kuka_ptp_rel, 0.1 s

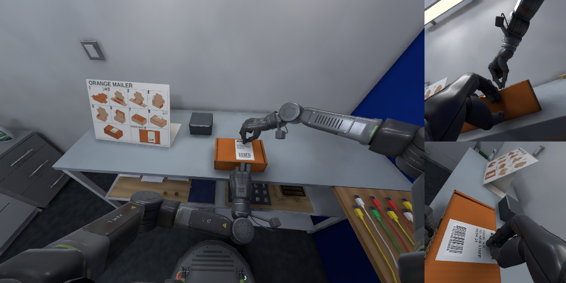R joints 92 46 -104 86 122 -38 -45, 536 -145 934, 6 13 -99, 38 91 15, 0, tips 15 44 120, 26 50 126, 4 48 124, -10 42 60, -22 40 54. L joints 42 1 -101 94 -57 -94 109, 402 -135 894, 84 -25 -48, -52 -13 -85, 23, tips 15 -27 125, 24 -65 125, 6 -64 125, -10 -41 66, -21 -39 60. Torso joints 310. Base. Head 1 45. Camera 85 0 1402, 69 1 -73, 2 -100 0

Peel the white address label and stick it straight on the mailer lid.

R: PTP_REL {A1 0.36, A2 0.97, A3 -0.49, A4 2.03, A5 -1.05, A6 0.72, A7 1.29}
R: GRIP(0.5)
R: SET_thumb({thumb_x 0.0, thumb_y -0.9, thumb_z -0.3})
L: GRIP(23.7)
L: SET_middle({middle_x 0.2, middle_y -1.2, middle_z 0.1})
